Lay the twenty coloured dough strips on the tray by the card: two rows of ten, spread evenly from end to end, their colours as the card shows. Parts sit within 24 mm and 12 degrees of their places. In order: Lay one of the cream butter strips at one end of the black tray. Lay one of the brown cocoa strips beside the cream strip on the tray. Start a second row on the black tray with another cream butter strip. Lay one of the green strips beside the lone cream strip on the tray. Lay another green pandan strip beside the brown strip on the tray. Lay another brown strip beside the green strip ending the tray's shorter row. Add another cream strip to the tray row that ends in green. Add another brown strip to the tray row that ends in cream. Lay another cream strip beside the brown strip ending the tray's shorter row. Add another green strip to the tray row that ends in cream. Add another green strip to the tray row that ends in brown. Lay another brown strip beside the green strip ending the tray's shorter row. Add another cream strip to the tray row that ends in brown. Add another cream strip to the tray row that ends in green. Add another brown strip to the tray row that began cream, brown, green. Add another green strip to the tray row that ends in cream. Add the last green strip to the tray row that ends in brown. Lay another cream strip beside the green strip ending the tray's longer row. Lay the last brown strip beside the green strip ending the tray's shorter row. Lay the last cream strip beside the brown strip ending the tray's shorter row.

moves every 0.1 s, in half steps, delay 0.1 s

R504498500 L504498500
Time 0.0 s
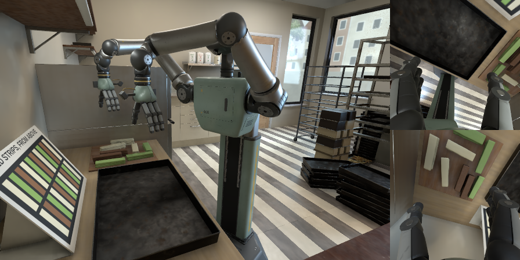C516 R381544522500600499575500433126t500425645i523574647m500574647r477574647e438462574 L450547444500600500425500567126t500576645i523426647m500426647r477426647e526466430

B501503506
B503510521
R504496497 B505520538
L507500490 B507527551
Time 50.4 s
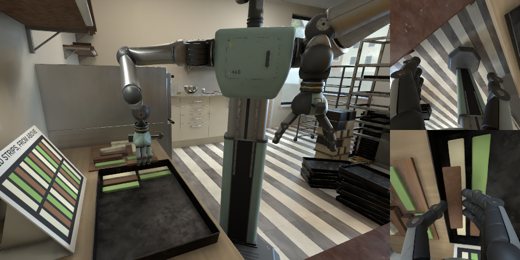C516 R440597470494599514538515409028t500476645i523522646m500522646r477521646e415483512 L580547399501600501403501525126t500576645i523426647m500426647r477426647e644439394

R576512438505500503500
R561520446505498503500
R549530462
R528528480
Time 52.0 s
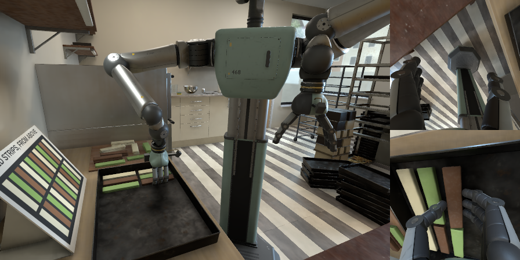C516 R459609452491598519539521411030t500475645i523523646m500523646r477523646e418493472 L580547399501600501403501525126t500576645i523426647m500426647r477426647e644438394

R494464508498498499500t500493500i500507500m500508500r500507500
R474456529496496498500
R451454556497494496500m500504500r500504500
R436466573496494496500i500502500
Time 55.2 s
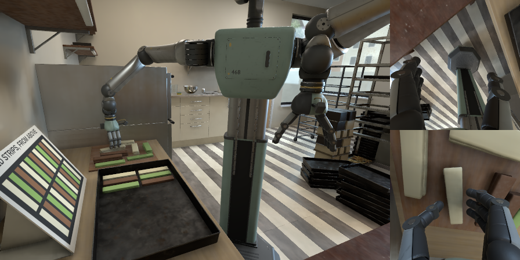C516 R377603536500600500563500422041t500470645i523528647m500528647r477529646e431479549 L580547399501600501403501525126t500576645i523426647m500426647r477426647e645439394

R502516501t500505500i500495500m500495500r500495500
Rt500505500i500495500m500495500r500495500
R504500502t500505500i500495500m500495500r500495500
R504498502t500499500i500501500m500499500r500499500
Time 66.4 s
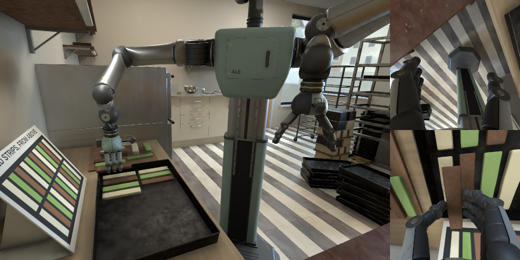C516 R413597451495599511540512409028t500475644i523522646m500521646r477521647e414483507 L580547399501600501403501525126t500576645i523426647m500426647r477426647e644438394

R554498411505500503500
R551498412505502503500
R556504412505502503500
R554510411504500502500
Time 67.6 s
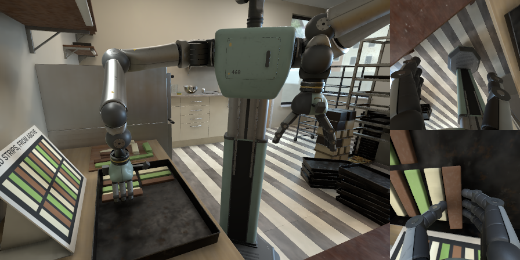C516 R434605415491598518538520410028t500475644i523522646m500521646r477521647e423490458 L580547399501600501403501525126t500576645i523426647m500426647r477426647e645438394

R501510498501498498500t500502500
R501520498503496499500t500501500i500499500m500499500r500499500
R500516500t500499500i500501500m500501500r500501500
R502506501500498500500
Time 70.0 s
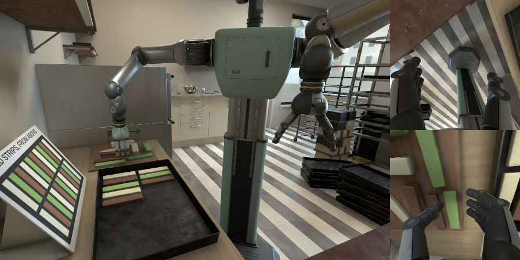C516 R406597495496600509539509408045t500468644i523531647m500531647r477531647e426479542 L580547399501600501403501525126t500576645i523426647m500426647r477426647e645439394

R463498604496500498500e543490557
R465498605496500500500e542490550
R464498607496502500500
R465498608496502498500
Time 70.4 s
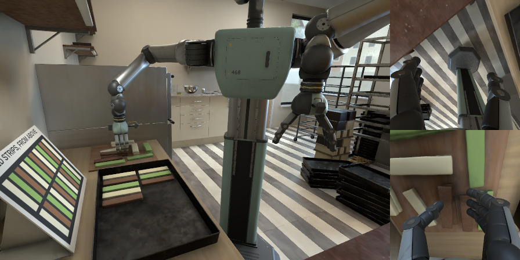C516 R396598521498600505539506408045t500468644i523531647m500531647r477531647e437475556 L580547399501600501403501525126t500576645i523426647m500426647r477426647e645439394

R464498607496500498500
R464498607496500500500e518494518
R465498604e515506514
R466502606498502499500
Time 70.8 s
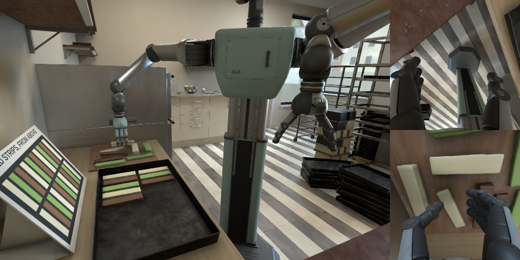C516 R388597544499600502538503408045t500468644i523531647m500531647r477531647e441474560 L580547399501600501403501525126t500576645i523426647m500426647r477426647e644439394

R471504593496500498500
R473504580
R484512550
R493514523500502500500
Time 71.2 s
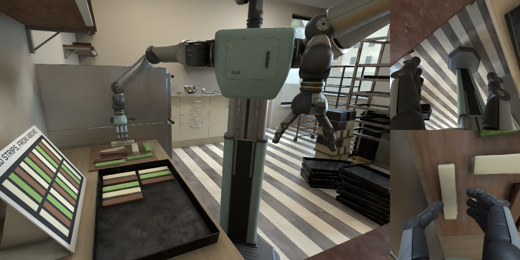C516 R382599560500600501538501408045t500468644i523531647m500531647r477531647e440476559 L580547399501600501403501525126t500576645i523426647m500426647r477426647e645439394

R500508509
hold
hold
R502498501
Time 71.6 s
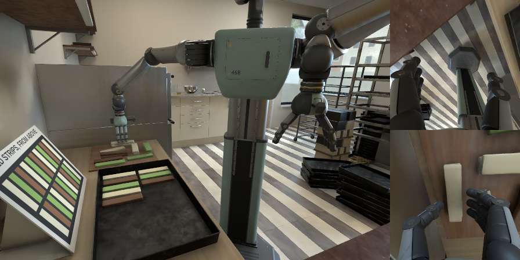C516 R382601562500600500538500407045t500468644i523531647m500531647r477531647e439478558 L580547399501600501403501525126t500576645i523426647m500426647r477426647e645439394

R502502501t500501500i500498500m500498500r500498500
R504512502499502502500t500504500i500495500m500495500r500495500
R505520503
R504520504499502502500t500504500i500495500m500495500r500495500
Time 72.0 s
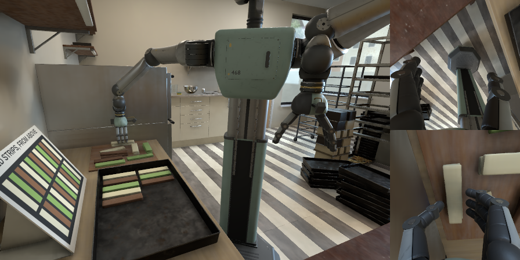C516 R382603562500600500537500407041t500470644i523528646m500528647r477529647e439479558 L580547399501600501403501525126t500576645i523426647m500426647r477426647e645439394

R504516502t500504500i500495500m500495500r500495500
Rt500504500i500495500m500495500r500495500
Rt500504500i500495500m500495500r500495500
R502498501t500499500i500500501m500495500r500495500
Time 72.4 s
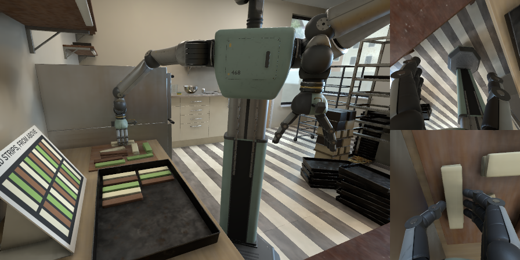C516 R382606562499600500536500407032t500473645i523523647m500523647r477523647e439482558 L580547399501600501403501525126t500576645i523426647m500426647r477426647e645439394

Rt500499500i500499500m500499500r500499500
Rt500503499i500498499m500499499r500499499
Rt500506499
hold
R502496501m500499500r500499500
R504482497m500498500r500498500
R509468491i500497500
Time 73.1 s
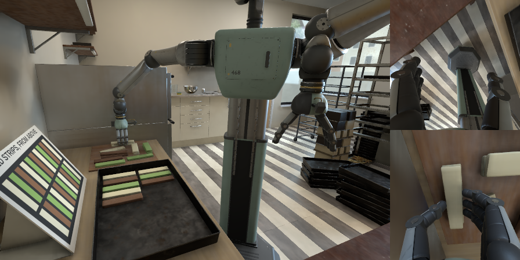C516 R382606562499600500536500407030t500475645i523522646m500522646r477522646e439481558 L580547399501600501403501525126t500576645i523426647m500426647r477426647e645439394

R528462467502500501500m500497499r500497499
R547462439
R556472421504500502500
R559484414e516486513
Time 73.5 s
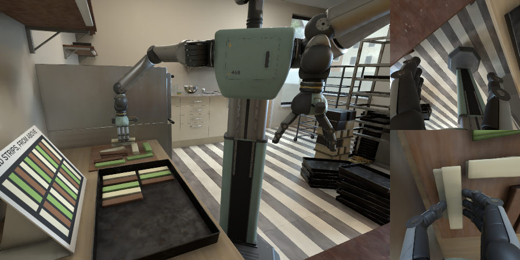C516 R389598553499600501536502407029t500475644i523521647m500521646r477521646e444472563 L580547399501600501403501525126t500576645i523426647m500426647r477426647e645439394

R559492414504498502500e512498511
R562496413
R562498413503500499500
R562498413504500500500
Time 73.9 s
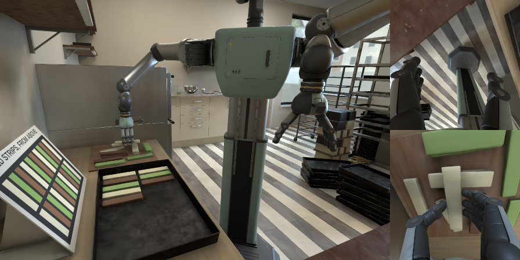C516 R400597536497600504537505407028t500475644i523521647m500521646r477521646e446472564 L580547399501600501403501525126t500576645i523426647m500426647r477426647e644438394

R562498413
R561498414502500501500e475518478
R561498414504498502500e466524469
R561498414
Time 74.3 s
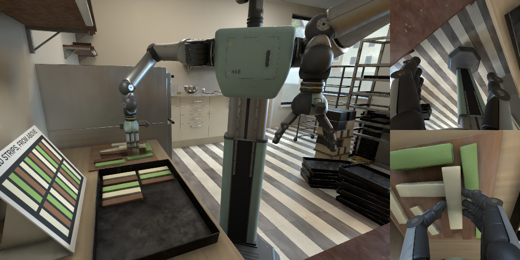C516 R415597514496600507537508408028t500475644i523521647m500521646r477521646e439475558 L580547399501600501403501525126t500576645i523426647m500426647r477426647e644439394

R562498413503500499500
R560498416504500500500
R559498414504498500500
R560498414504498502500
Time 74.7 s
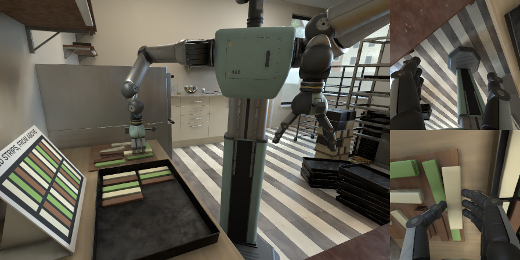C516 R426597497495599510538511408028t500475644i523521647m500521646r477521646e430478548 L580547399501600501403501525126t500576645i523426647m500426647r477426647e644439394

R559498414504500502500
R561498414504500502500
R562498413504500502500
R561498414504500500500
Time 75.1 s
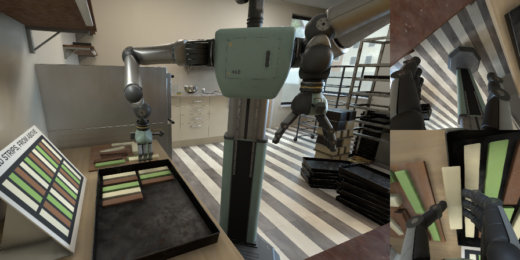C516 R439597478494599513539514409028t500475644i523521647m500521646r477521646e417482523 L580547399501600501403501525126t500576645i523426647m500426647r477426647e644439394

R560498416504500500500
R561500414504500502500
R559506415504500502500
R557512419504498502500
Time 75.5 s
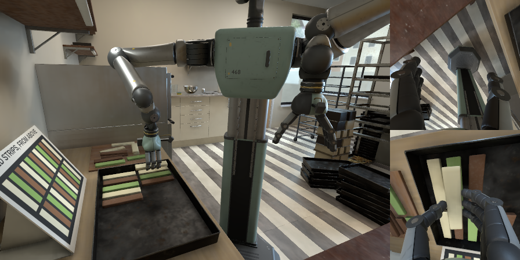C516 R452597458493599516539517409028t500475644i523521647m500521646r477521646e414486491 L580547399501600501403501525126t500576645i523426647m500426647r477426647e644438394

R550522431504498502500
R541530447
R523528469i500497499m500498500r500499500
R507522490500500500500
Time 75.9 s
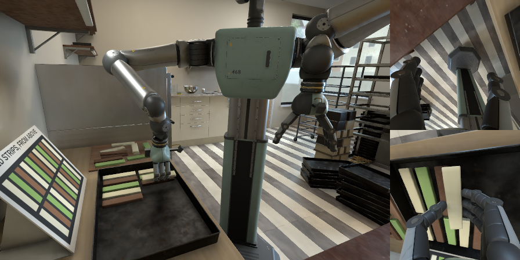C516 R463602443492598518539520410028t500475644i523521647m500521646r477521646e420491466 L580547399501600501403501525126t500576645i523426647m500426647r477426647e644438394

R502512501
hold
hold
hold
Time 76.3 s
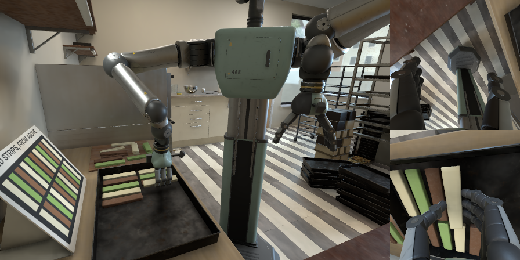C516 R464605441492598519539520410028t500475644i523521647m500521646r477521646e421494464 L580547399501600501403501525126t500576645i523426647m500426647r477426647e644438394

R502510496501500503500t500502500i500499500m500499500r500499500
R504520496t500499500i500500501m500501500r500501500
R504518497i500501500
R502508501t500499500m500501500
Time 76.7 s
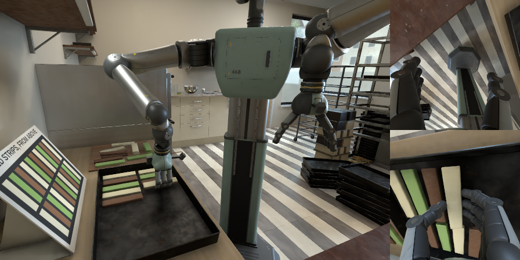C516 R464608440491598519539521410029t500475645i523521647m500521647r477521646e423496462 L580547399501600501403501525126t500576645i523426647m500426647r477426647e644438394

R502500501t500499500i500501499m500501500r500501500
R503492499t500498500i500502500m500502500r500502500
R502480501500504500500t500495500i500505500m500505500r500505500
R498468508499510502500t500493500i500509500m500508500r500508500e490480511
